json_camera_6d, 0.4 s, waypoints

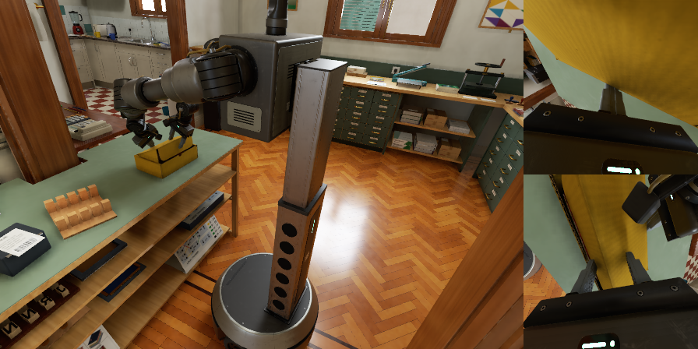R -407 -156 1279, -44 64 63, -76 -63 11, 53. L -545 -141 1346, -2 42 91, -56 75 -36, 0. Base. Camera 1479, 5 -85 -52
{"right": {"position": [-0.407, -0.156, 1.279], "rotation": [-0.470, 0.432, -0.770, -0.765, -0.635, 0.111], "gripper": 0.053}, "left": {"position": [-0.545, -0.141, 1.346], "rotation": [0.831, 0.512, -0.217, -0.555, 0.749, -0.361], "gripper": 0.000}, "base": [0.000, 0.000, 0.000]}

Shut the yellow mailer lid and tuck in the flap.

{"right": {"position": [-0.400, -0.133, 1.289], "rotation": [-0.470, 0.438, -0.766, -0.740, -0.668, 0.073], "gripper": 0.054}, "left": {"position": [-0.546, -0.141, 1.346], "rotation": [0.832, 0.511, -0.218, -0.555, 0.749, -0.361], "gripper": 0.000}, "base": [0.000, 0.000, 0.000]}
